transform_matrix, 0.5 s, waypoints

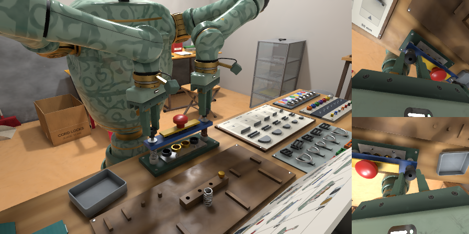R 406 -117 924, -1 0 -100, 35 -94 0, 28. L 411 80 925, 0 0 -100, 35 -94 0, 29. Base. Camera 857 -382 1199, -71 55 -43, 62 78 -2
right matrix: 0.938 0.346 -0.011 0.406 0.346 -0.938 -0.003 -0.117 -0.011 -0.001 -1.000 0.924; gripper: 0.028
left matrix: 0.935 0.355 0.000 0.411 0.355 -0.935 -0.001 0.080 0.000 0.001 -1.000 0.925; gripper: 0.029
base: 0.000 0.000 0.000

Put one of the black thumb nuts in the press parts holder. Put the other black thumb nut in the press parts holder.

right matrix: 0.995 0.095 -0.008 0.451 0.095 -0.995 -0.008 -0.140 -0.009 0.007 -1.000 0.944; gripper: 0.000
left matrix: 0.988 0.157 0.000 0.461 0.157 -0.988 -0.002 0.079 -0.001 0.002 -1.000 0.915; gripper: 0.000
